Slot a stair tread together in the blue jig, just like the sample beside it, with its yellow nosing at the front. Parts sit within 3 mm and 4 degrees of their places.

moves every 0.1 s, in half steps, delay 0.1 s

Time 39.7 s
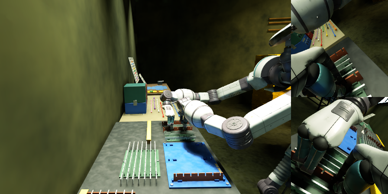C512 R542632589500600494498494400001t521543654i524573655m508554593e644590651 L567630588499600508496508400000t522457653i524427655m509446593e601589452

Rt500506500i501494500 Li500506500
Rt500506500i501494500 Lt500496501i501506500
Rt501514495i502486495m500500498 Lt500501500i501503500
Rt503527488i505473487m500499496 Lt501487495i502514494m500500498
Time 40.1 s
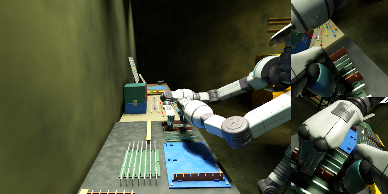C512 R542632590499600494498494400000t521548654i525569656m508554593e644590651 L567631588499600507496507400000t522454654i525432656m509446593e601588452

Rt505537481i508463480 Lt503473488i505527487m500501496
R500498500m500500496 L498498500t504464482i507535480
R500488500t505536482m500500496 L500488500t504466483i507534481m500500496
R500476498m500500496 L500474500t504466484i507535481m500500496
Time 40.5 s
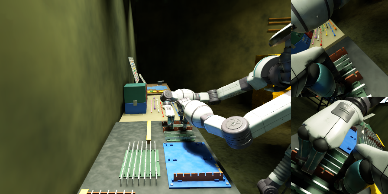C512 R542632590500600494497494400000t521550653i525567655m509554588e644590651 L567631588499600507497507400000t522452652i525434655m509446589e601588452

R501452494m500500496 L499452494m500500496
R501436482 L499436482m500500496e487466482
R502448448i508463480m500500496 L500448447e493472450
R501474411 L501474413m500500496e506490420
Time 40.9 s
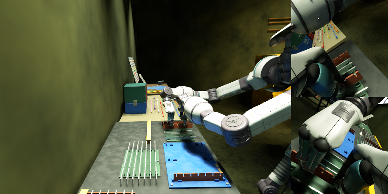C512 R542621587499600493497493400000t521550653i525567655m509554583e641587650 L567620585499600507497507400000t522452652i525434655m509446584e599583447

R500492393m500500497e467510465 L498492393e518502404
R498496391m500501498e465510460 L497496388m500500497e525500403
R502498391e466514456 L498500391m500499498e528498405
R504502393m500502498e466516455 L500502393e530498407
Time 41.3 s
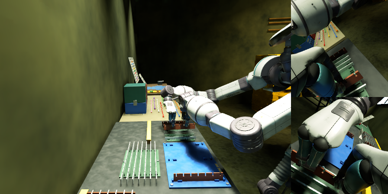C512 R542619564500600494497494400000t521550653i525567655m509555580e634590642 L566618562498600508497508400000t522452652i525435655m509446581e604583426

R502500393 L498500393m500498498e534496410
R500500393 L496500390e538494411
R502500391 L499502389e541492413
R502498391 L498500391e545490416
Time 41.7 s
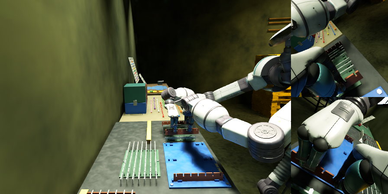C512 R542620541500600494497494400000t521550653i525567655m509556578e626593631 L567618539498600508497508400000t522452652i525435655m509444578e612582406

R502500391 L498500391e546488420
R502500393 L498500391e548486422
R502500393 L498502391e550484425
R500500391 L496500390e553482429
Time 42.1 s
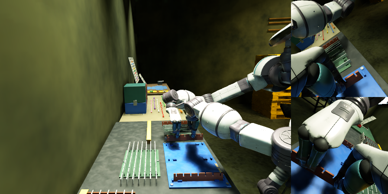C512 R542619518500600494497494400000t521550653i525567655m509556578e619595617 L567618516499600508497508400000t522452652i525435655m509444578e623579389

R502502391 L496500390e554482433
R502502395 L498502393e554482437
R504518408 L498518407e548490449
R501528425 L497530425e540496462
